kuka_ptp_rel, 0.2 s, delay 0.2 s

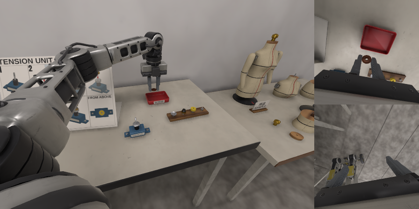R joints 7 101 8 126 108 -96 37, 303 -359 148, 0 0 -100, 0 -100 0, 110. L joints 95 52 -88 64 -90 97 66, 529 402 103, -1 0 -100, 80 -60 -1, 27. Torso joints 357. Base. Head 38 36. Camera 109 54 396, 64 50 -58, 61 -79 0

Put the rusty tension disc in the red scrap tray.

R: PTP_REL {A1 0.15, A2 -0.08, A3 -0.06, A4 0.05, A5 -0.02, A6 -0.09, A7 0.05}
L: PTP_REL {A1 -1.38, A2 -2.59, A3 -0.09, A4 -5.26, A5 -0.24, A6 -1.57, A7 -2.67}
L: GRIP(20.9)
